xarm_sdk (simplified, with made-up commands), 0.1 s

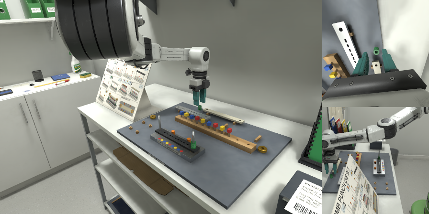R 899 251 59, 0 -1 -100, 100 0 0, 38. Base. Camera 169 -333 443, 58 71 -40, 75 -66 -7
arm.set_servo_cartesian([899.4, 250.6, 58.8, -179.8, 0.4, 89.7])
arm.set_gripper_position(342)
base.move(0.0, 0.0, 0.0)

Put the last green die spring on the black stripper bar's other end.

arm.set_servo_cartesian([900.7, 250.2, 57.5, -180.2, 0.0, 89.6])
